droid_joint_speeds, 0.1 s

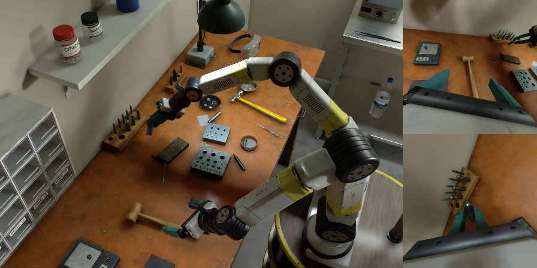R joints 2 46 13 76 -17 19 -117, 867 -47 101, 63 23 -74, -52 -59 -62, 24. L joints 10 1 -30 127 -113 -36 -111, 533 356 187, 72 -19 -67, -26 -97 0, 110. Camera 173 978 1338, 29 -62 -73, -91 -42 0

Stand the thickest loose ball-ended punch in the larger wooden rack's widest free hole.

[-0.28, -0.07, -0.35, 0.14, -0.37, -0.28, -0.09, 1.00, 0.00, 0.00, 0.00, 0.00, 0.00, 0.00, 0.00, 0.00]
